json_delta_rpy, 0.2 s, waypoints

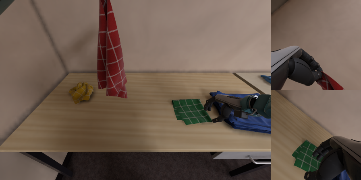R 443 -335 970, 5 11 -99, 100 -2 5, 45, tips 15 17 124, 22 77 125, 4 77 126. L 587 98 1381, 81 -12 -57, -57 8 -82, 0, tips 15 -43 122, 22 -52 125, 4 -51 123. Base. Head 0 40. Camera 165 0 1342, 77 0 -64, 0 -100 0

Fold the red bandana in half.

{"right": {"position": {"x": 11.6, "y": 16.5, "z": 10.6}, "rotation": {"roll": 10.4, "pitch": -2.9, "yaw": -9.0}, "grip": 0.51, "thumb": {"thumb_x": 0.2, "thumb_y": -2.1, "thumb_z": 0.0}, "index": {"index_x": 0.0, "index_y": 1.6, "index_z": 0.0}, "middle": {"middle_x": 0.0, "middle_y": -0.4, "middle_z": -0.1}}, "left": {"position": {"x": 4.8, "y": -1.4, "z": 0.0}, "rotation": {"roll": 0.0, "pitch": 0.0, "yaw": 1.7}, "thumb": {"thumb_x": 3.0, "thumb_y": -20.4, "thumb_z": -9.9}, "index": {"index_x": -1.7, "index_y": 14.2, "index_z": -7.0}, "middle": {"middle_x": 1.1, "middle_y": 4.3, "middle_z": -2.5}}, "base": {"forward": 0.1, "left": 0.2, "turn_left": 0.0}}
